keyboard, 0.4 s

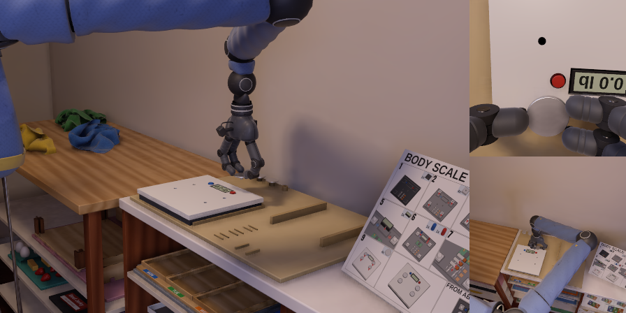R 28 494 1652, 2 100 4, -61 -2 79, 29, tips 0 -28 158, 15 24 160, -15 24 160. Base. Camera 588, 0 26 97, 100 -2 0

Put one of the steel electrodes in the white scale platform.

> a68 f4 s62 x15
